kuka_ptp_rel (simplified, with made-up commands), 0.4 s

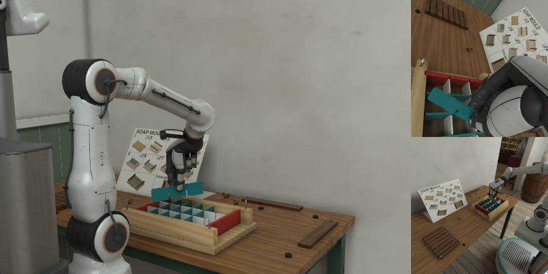R joints 4 -6 118 25 65 -100, 518 104 155, 2 4 -100, 55 84 4, 0, tips 21 58 176, 34 76 178, 8 78 177, -14 61 80, -31 59 72. Torso joints 400. Base. Camera -652 -774 558, 83 54 -16, 54 -84 -2

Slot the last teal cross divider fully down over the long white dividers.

PTP_REL {A1 8.67, A2 9.55, A3 -9.13, A4 -6.84, A5 18.68, A6 -25.26}
GRIP(0.5)
